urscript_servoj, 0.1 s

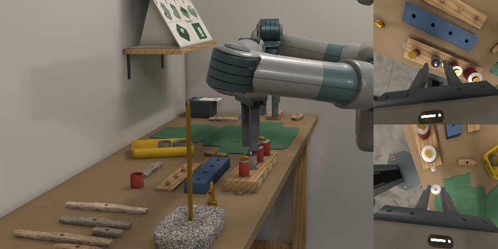R joints 98 27 -75 130 108 -99 -143, 405 -78 943, 0 0 -100, 93 -37 0, 33. L joints 104 49 -89 138 -75 91 -59, 405 203 901, 0 0 -100, 53 -85 0, 48. Torso joints 558. Base. Camera 47 1859 1290, 31 -93 -19, -95 -31 -2
servoj([1.7180, 0.4675, -1.3097, 2.2723, 1.8807, -1.7331, -2.4880]) # right
rq_move(190) # right
servoj([1.8108, 0.8485, -1.5479, 2.4119, -1.3164, 1.5864, -1.0212]) # left
rq_move(160) # left
set_torso([0.558])
set_base([0.000, 0.000, 0.0000])

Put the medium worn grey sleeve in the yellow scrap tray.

rq_move(255) # right
servoj([1.7464, 0.8511, -1.5808, 2.4321, -1.4054, 1.5613, -1.0088]) # left
set_base([0.000, 0.000, -0.0002])
